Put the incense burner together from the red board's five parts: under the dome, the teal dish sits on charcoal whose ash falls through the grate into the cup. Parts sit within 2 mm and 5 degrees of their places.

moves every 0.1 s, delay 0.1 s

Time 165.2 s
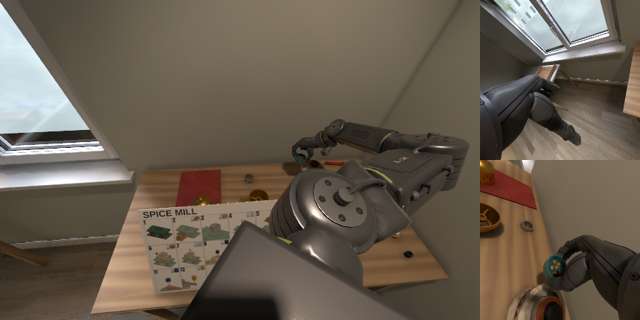C545 R568636394499600500424499565037t513515604i520565605m505565605r491535547l482535543e591560314 L384544235500600500586500449080t513510603i518411604m503410605r489410602l476412586e428495151 E441546

R546504500
R529510500
R514509500500501499500
hold
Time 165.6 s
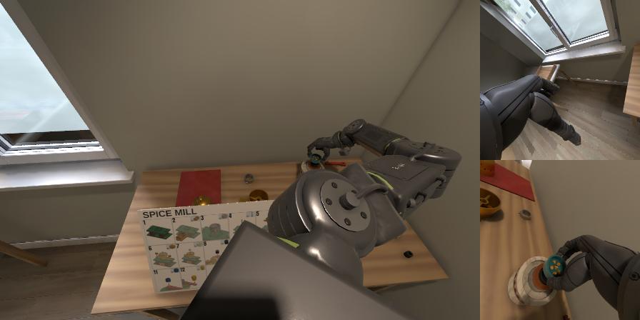C545 R582637394499600500424499565037t513515604i520565605m505565605r491535547l482535543e590565314 L384544235500600500586500449080t513510603i518411604m503410605r489410602l476412586e428495151 E441546

R501502499
hold
hold
R500499499
hold
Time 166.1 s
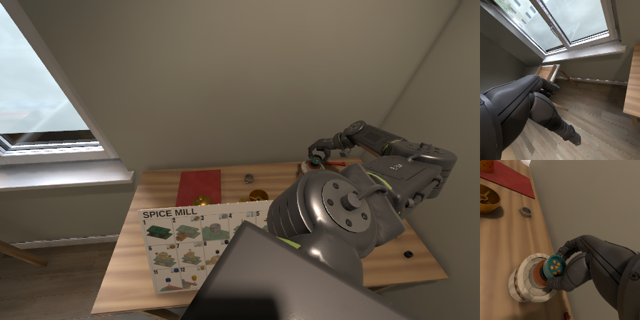C545 R583638394500600500425500566037t513515604i520565605m505565605r491535547l482535543e590566314 L384544235500600500586500449080t513510603i518411604m503410605r489410602l476412586e428495151 E441546

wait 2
R500500499
R500502499
R500505499
R500506499
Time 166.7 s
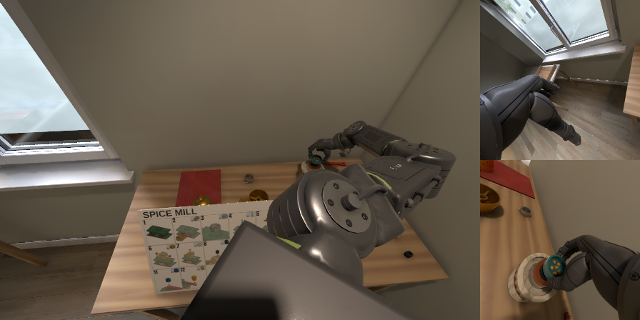C545 R583639395500600500425500566037t513515604i520565605m505565605r491535547l482535543e589566315 L384544235500600500586500449080t513510603i518411604m503410605r489410602l476412586e428495151 E441546

R500507499
R500507499
R500507499
R500506498
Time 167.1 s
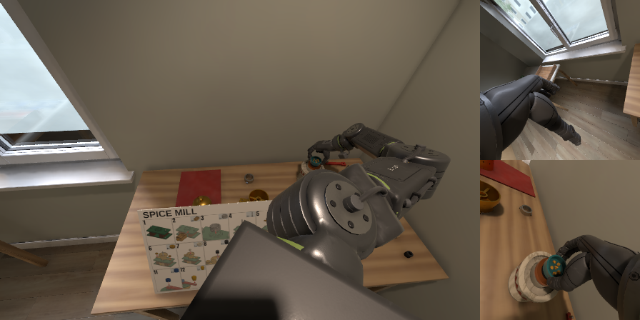C545 R583641395500600500425500566037t513515604i520565605m505565605r491535547l482535543e589568315 L384544235500600500586500449080t513510603i518411604m503410605r489410602l476412586e428495151 E441546

R500504499
hold
R500500499
hold
hold
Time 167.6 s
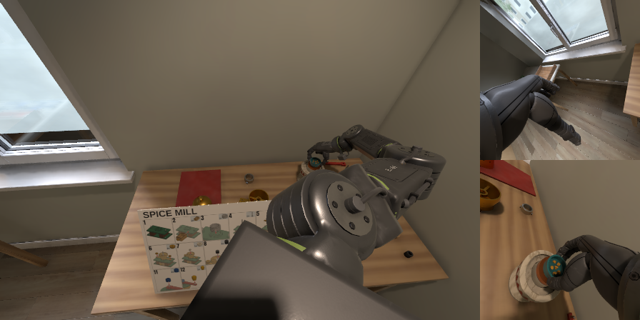C545 R583643395500600500425500566037t513515604i520565605m505565605r491535547l482535543e588569316 L384544235500600500586500449080t513510603i518411604m503410605r489410602l476412586e428495151 E441546

Rt501509498i500495499m500496499
Rt500501500i500500501m500499500
Rt500499500i500501500m500501500
Rt500499500i500502500m500502500
Rt500499500i500502500m500502500
Rt500498500i500503500m500503500
Rt500497500i500503500m500503500
Rt500496500r500500501l500499502
Rr500499505l500499504
Rr500500504l501498504
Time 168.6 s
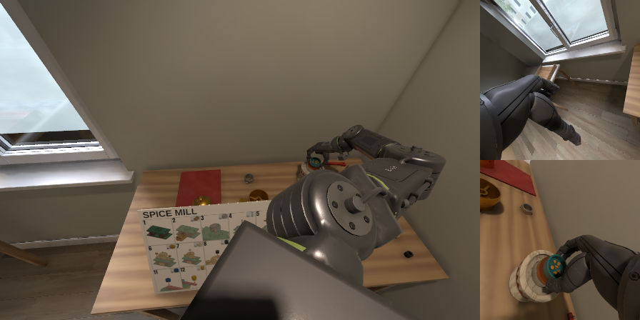C545 R583643395500600500425500566047t513510604i520570605m505569605r491535548l482534543e588569316 L384544235500600500586500449080t513510603i518411604m503410605r489410602l476412586e428495151 E441546

R500496499t500498500i500502500m500503500r500499503l500500502
R500492499t500498500r500500502l501499502
R497486498l500500501
R493479496r500500502l500500501e509481494
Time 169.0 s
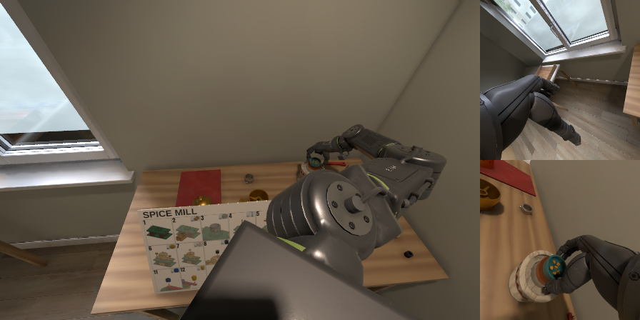C545 R583642395500600500425500566052t512507604i520572605m505572605r491534552l482533547e588569315 L384544235500600500586500449080t513510603i518411604m503410605r489410602l476412586e428495151 E441546

R480479491500499500500t500506500i499494500m500494500r500499503l500500502
R463483486500498500500t500507500i499489500m500489500
R448490481500495500500t500505500i500495500m500493500
R437496477500492501500t500504500i500495500m500495500
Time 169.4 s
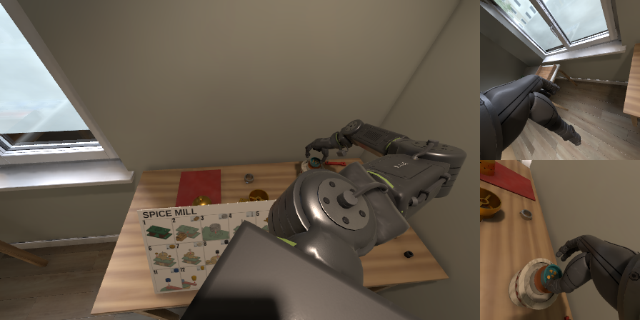C545 R578636393500600500424500565043t513511604i520566605m505567605r491533555l482533550e591562313 L384544235500600500586500449080t513510603i518411604m503410605r489410602l476412586e428495151 E441546

R432500476500489501500t500504500
R430503475500486501500t500504500m500498500
R430504475500483501500t500502500i500498500
R430505474500480501500t501507499i500495499m500495499r500501498l501500499
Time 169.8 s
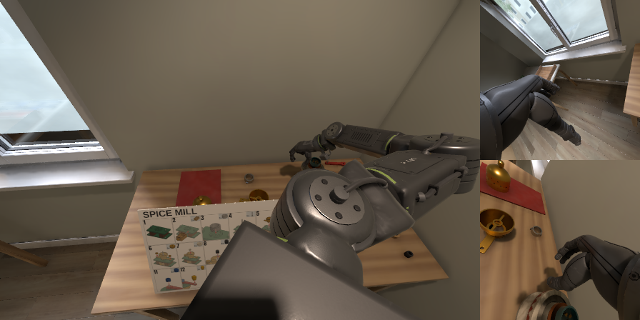C545 R559636386501600500418500557033t513516604i520562605m505562605r491533556l482533550e593557311 L384544235500600500586500449080t513510603i518411604m503410605r489410602l476412586e428495151 E441546

R430505474500477501500t500502500i500499500m500499500r500501500l501500500
R430505474499476501500t500500501i500501500m500501500
R430504475499475500500t500498500r500500501l500500501
R430504476500474500500t500499500
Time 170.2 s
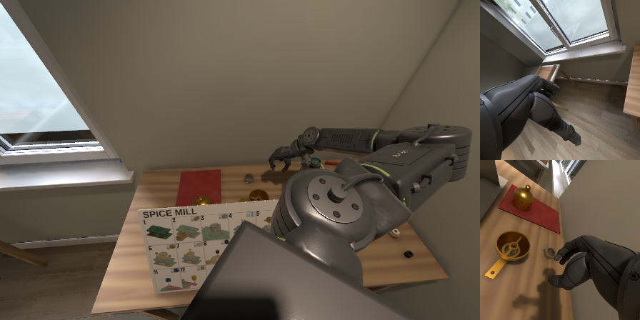C545 R537638378500600500407500538028t513519604i520560605m505560605r492534555l482533550e590556317 L384544235500600500586500449080t513510603i518411604m503410605r489410602l476412586e428495151 E441546

R430504475500474500500i500501500
R430504475500474501500
R430504475500475501500e462495542
R431504475500476501500e455491545
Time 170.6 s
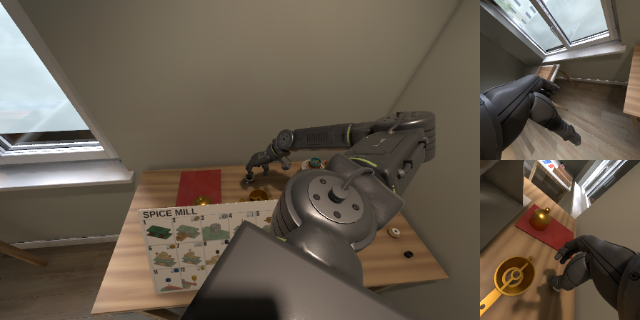C545 R515639371500600500401500510031t513518604i520561605m505561605r492534556l482533550e583555328 L384544235500600500586500449080t513510603i518411604m503410605r489410602l476412586e429495151 E441546

R431504475500477500500e448489546
R431504474500479500500e445493542
R430505473500481500500e443499536
R430505473500484501500
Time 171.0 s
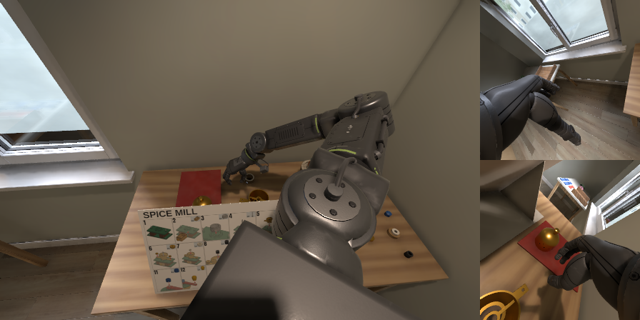C545 R493641364501600500401501485031t513518604i520561605m505561605r492534556l482533550e568553341 L384544235500600500586500449080t513510603i518411604m503410605r489410602l476412586e429495151 E441546

R433505474500487501500
R437505476500491501500
R448507480500494501500
R462509485
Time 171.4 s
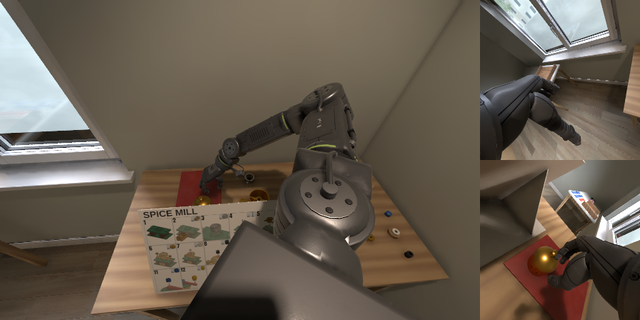C545 R472643356500600500405500470031t513518604i520561605m505561605r492534556l482533550e550553350 L384544235500600500586500449080t513510603i518411604m503410605r489410602l476412586e429495151 E441546

R477508490
R488505495
R496502497500500500500
hold
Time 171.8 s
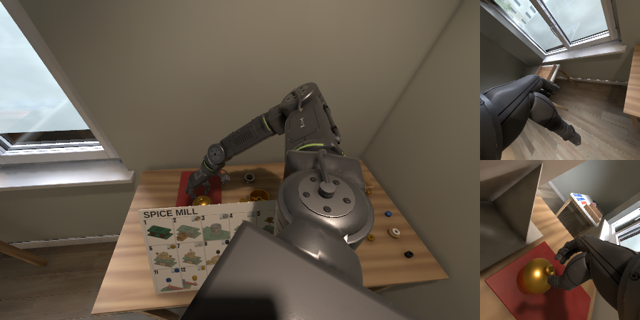C545 R462646352500600500406500467031t513518604i520561605m505561605r492534556l482533550e540555353 L385544235500600500586500449080t513510603i518411604m503410605r489410602l476412586e429495151 E441546

hold
hold
R502506499
R503513499t500503500i500497500m500498500
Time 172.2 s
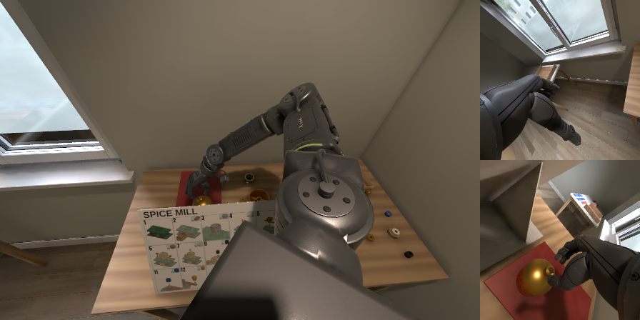C545 R462646352500600500406500467031t513518604i520561605m505561605r492534556l482533550e539555353 L385544235500600500586500449080t513510603i518411604m503410605r489410602l476412586e429495151 E441546

R503518499t500505500i500495500m500496500
R502518499m500496500
R501513499i500499500m500499500
Rt500509498i500496499m500496499r500500498l500500498
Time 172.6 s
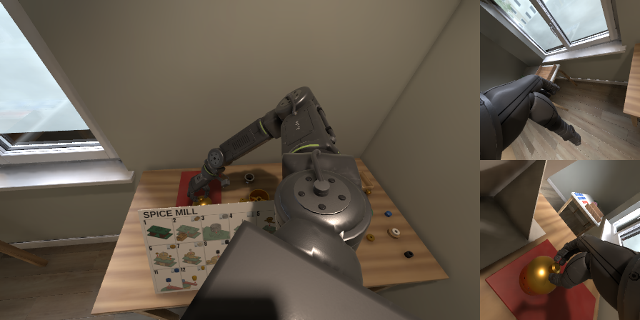C545 R463651352500600500406500467023t513522604i520557605m505558605r492534556l482533550e538557353 L385544235500600500586500449080t513510603i518411604m503410605r489410602l476412586e429495151 E441546

Rt500502500i500499500m500499500r500500499l500500499
Rt500506498i500496499m500497499r500500499l500500499
Rt501510497i499494499m500495499r500500498l501501498
R501498499t502516494i499491497m500492497
R500490499t502514495i499492498r500500498l501500498
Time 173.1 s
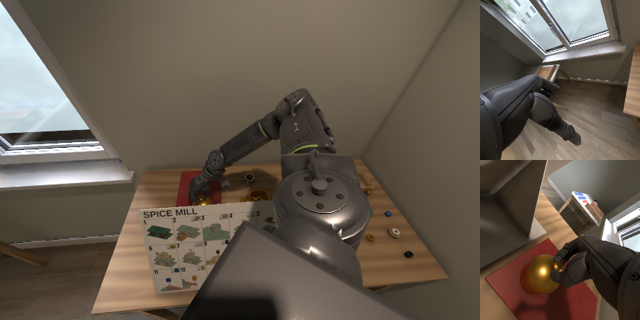C545 R463653352500600500406500467015t513527603i520554605m505555604r492534554l482533549e537558353 L385544235500600500586500449080t513510603i518411604m503410605r489410602l476412586e429495151 E441546

R501480499t501515495i499491498m499493498r500500498l500500498
R506465500500501500500r500500498
R514452503500503500500m499492497r500500498l500500498
R530449508500505500500t502516495i498490497m500492497r500500498
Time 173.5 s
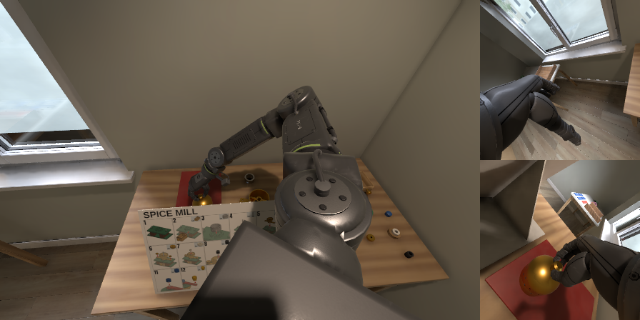C545 R463648352500600500405500467013t513528603i520554605m505554605r492534551l482533546e540556353 L385544235500600500586500449080t513510603i518411604m503410605r489410602l476412586e429495150 E441546

R545454513500508500500
R558464518500511500500r500501498l500501498
R565473520500514500500
R569480522500516500500
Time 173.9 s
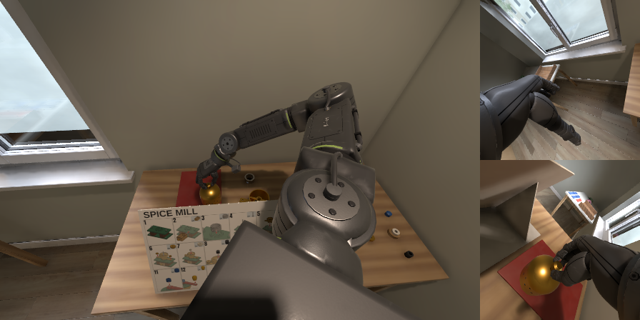C545 R474634356500600500403500474012t513528604i520553605m505553604r492534549l482534544e558552347 L385544235500600500586500449080t513510603i518411604m503410605r489410602l476412586e429495150 E441546

R570483522500518500500
R571484522500520500500t502516494i498489496r500501499l500501500
R571484522500521500500
R571484522500522500500
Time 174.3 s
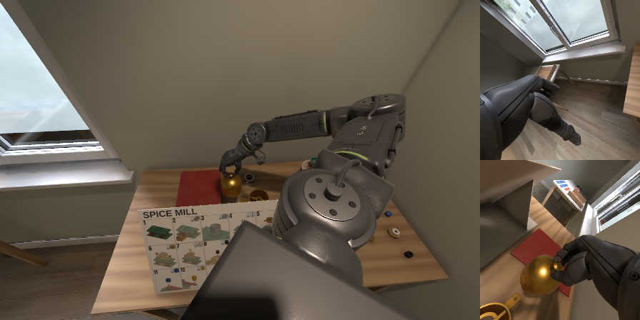C545 R495628364499600500400499493012t513528604i520553605m505553604r492535548l482535543e576552335 L384544235500600500586500449080t513510603i518411604m503410605r489410602l476412586e429495151 E441546

R572484522500523500500
R572484522500524500500
R571484522500524500500
R571485522500523500500
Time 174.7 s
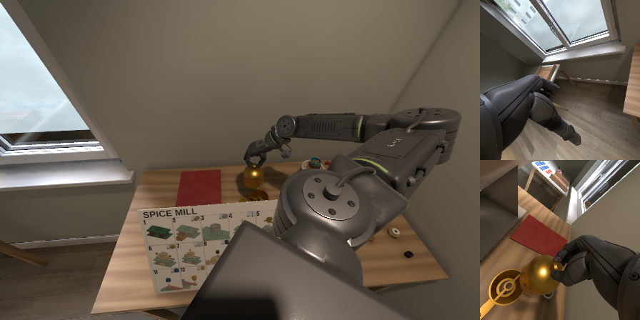C545 R517623371499600500401499517012t513528604i520553605m505553604r492536547l482535543e588551321 L384544235500600500586500449080t513510603i518411604m503410605r489410602l476412586e429495151 E441546

R570484522501523500500
R571484522501522500500
R571484522501521500500
R571484521500519500500
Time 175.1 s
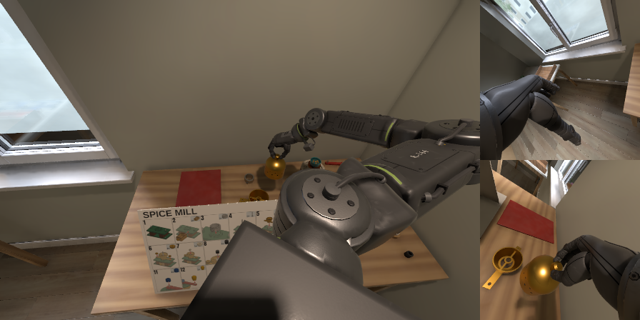C545 R539619379498600501409498541012t513528604i520553605m505553604r492536547l482535543e594550310 L384544235500600500586500449080t513510603i518411604m503410605r489410602l476412586e428495151 E441546

R570484522500517500500
R570485522500515500500
R569486522501513500500
R567489521501510500500
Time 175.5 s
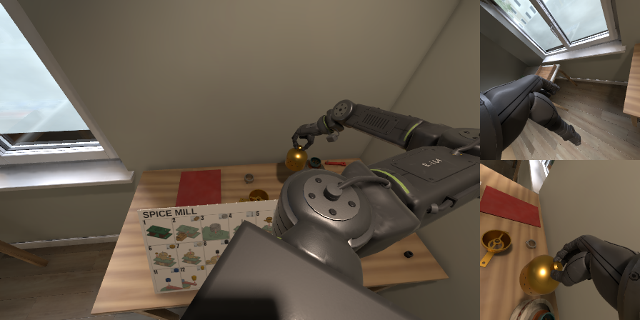C545 R561614387498600501419498558012t513528604i520553605m505553604r492536547l482535543e596551305 L384544235500600500586500449080t513510603i518411604m503410605r489410602l476412586e428495151 E441546

R561494519
R545502513
R527509508500502499500
R512509504500501499500
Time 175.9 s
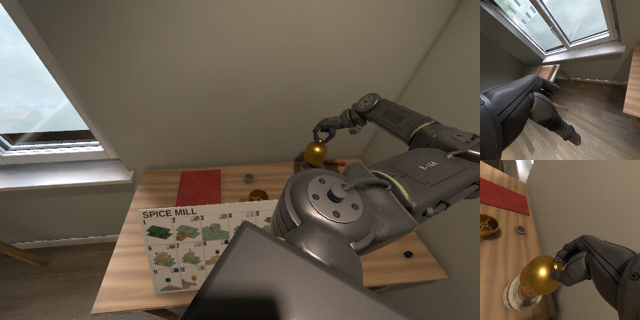C545 R580612393497600501424497565012t513528604i520553605m505553604r492536547l482535543e595554307 L384544235500600500586500449080t513510603i518411604m503410605r489410602l476412586e428495151 E441546

R504505501
hold
hold
hold
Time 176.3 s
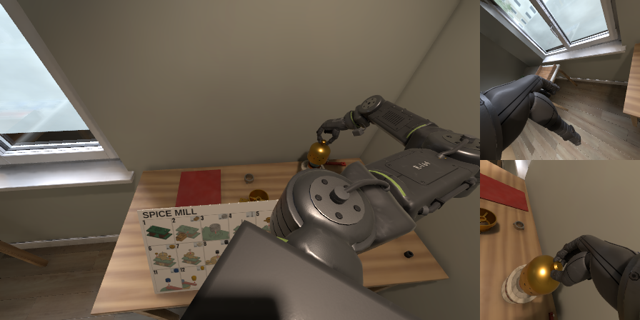C545 R583615394498600501425498566012t513528604i520553605m505553604r492536547l482535543e594556309 L384544235500600500586500449080t513510603i518411604m503410605r489410602l476412586e428495151 E441546

R500499499
hold
hold
hold
hold
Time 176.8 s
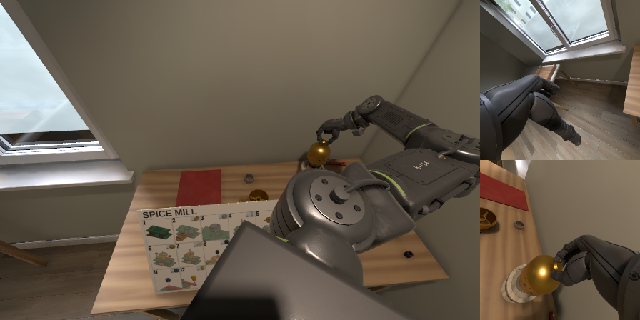C545 R584615394498600501425498566012t513528604i520553605m505553604r492536547l482535543e594556309 L384544235500600500586500449080t513510603i518411604m503410605r489410602l476412586e428495151 E441546

hold
R499498498
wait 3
R500505498
R500513497
R500524497
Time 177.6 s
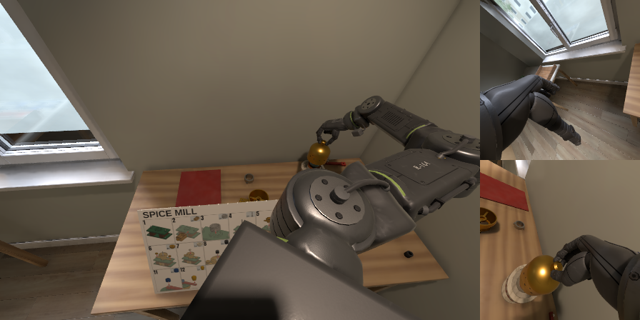C545 R583616394498600501425498566012t513528604i520553605m505553604r492536547l482535543e594556309 L384544235500600500586500449080t513510603i518411604m503410605r489410602l476412586e428495151 E441546

R500531498
R500531499
R499525499
R499515499
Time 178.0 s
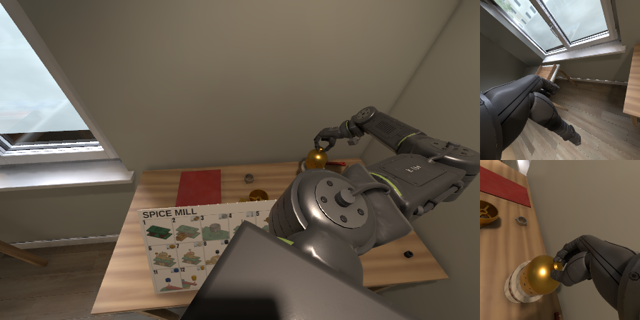C545 R584625394498600501425498566012t513528604i520553605m505553604r492536547l482535543e593561310 L384544235500600500586500449080t513510603i518411604m503410605r489410602l476412586e428495151 E441546

hold
hold
R500499498
hold
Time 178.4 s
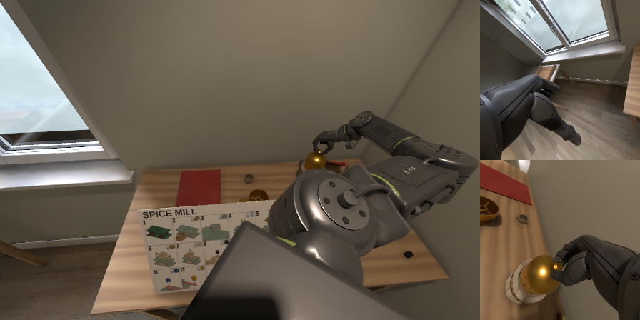C545 R583628394498600501424498566012t513528604i520553605m505553604r492536547l482535543e592563310 L384544235500600500586500449080t513510603i518411604m503410605r489410602l476412586e428495151 E441546

hold
R500500499
R500502499
R500504499
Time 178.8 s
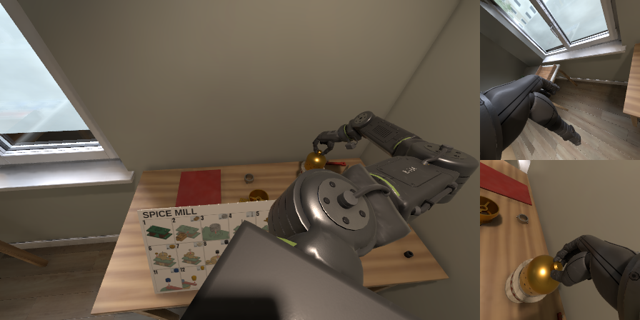C545 R583628394498600501425498566012t513528604i520553605m505553604r492536547l482535543e592563310 L384544235500600500586500449080t513510603i518411604m503410605r489410602l476412586e428495151 E441546

R500505499
R500506499
R500506499
hold
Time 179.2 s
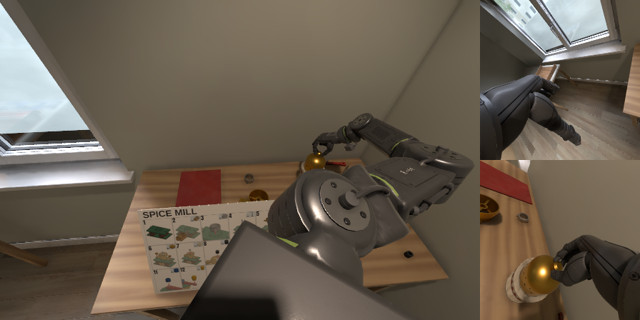C545 R583630394498600501425498566012t513528604i520553605m505553604r492536547l482535543e592564311 L384544235500600500586500449080t513510603i518411604m503410605r489410602l476412586e428495151 E441546

hold
R500500498t501516494r499501499
hold
hold
Rt501511496i499492498m500495498
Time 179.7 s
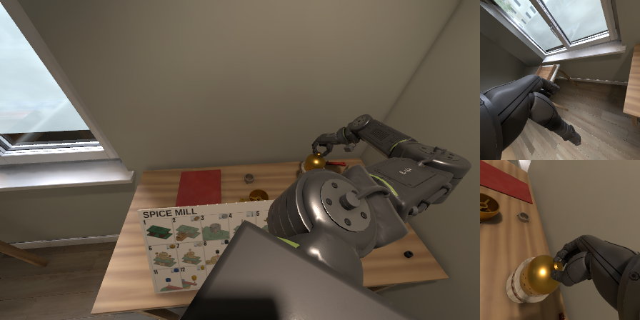C545 R583631394498600501425498566012t512528604i520553605m505553604r491536547l482535543e592565311 L384544235500600500586500449080t513510603i518411604m503410605r489410602l476412586e428495151 E441546

R500499499t500503499i500498499m500498499
R500498499t500499500i500501500m500501500
R500497499t500499500i500502500m500501500
R500494499t500499500i500502500m500502500
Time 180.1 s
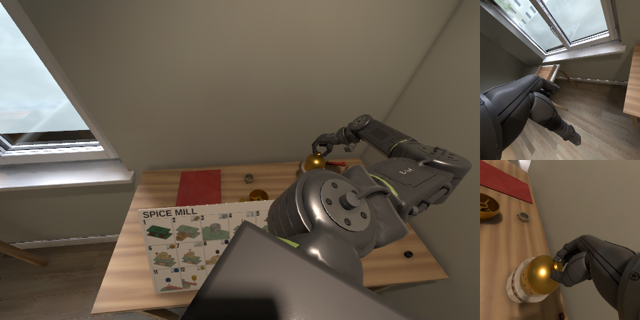C545 R583631394498600501425498566015t512527604i520554605m505554605r491536547l482535543e592565311 L384544235500600500586500449080t513510603i518411604m503410605r489410602l476412586e428495151 E441546

R500490499i499500500m500501500
R500483498t500497500i500503500m500504500
R500476497t500489500i500509500m500509500r500500503l501498502
R505466494t501484500i500514500m500515500r501498505l500499502
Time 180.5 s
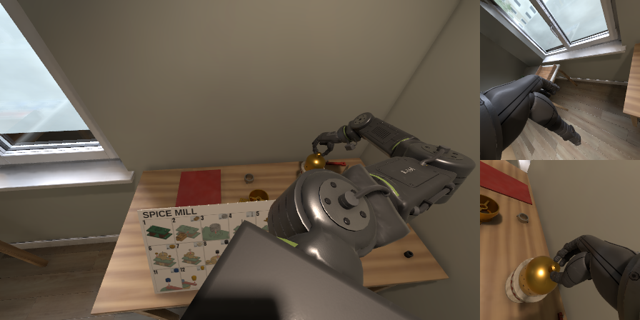C545 R584629394498600501425498566018t512525604i519556605m505556605r491536547l482535543e592564311 L384544235500600500586500449080t513510603i518411604m503410605r489410602l476412586e428495151 E441546

R510459490t501481500i500517500m500517500r501497504l500499504e509477486
R517459484t500482500i500517500m500517500r500499504l500499503e510477482
R520463481m501510500l500500502
R520473481t500493500r500501503l500500501
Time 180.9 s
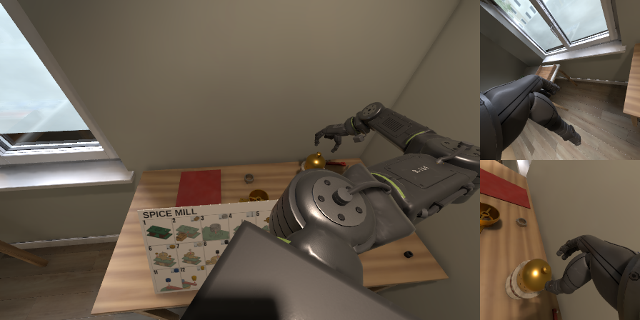C545 R586618392499600501425498566058t513505604i520576606m505576605r492534552l482533547e595558307 L384544235500600500586500449080t513510603i518411604m503410605r489410602l476412586e428495151 E441546

R516481484i500501500r500500502l500500501
R510489490l500500501
Rl501500501
Rl501499502
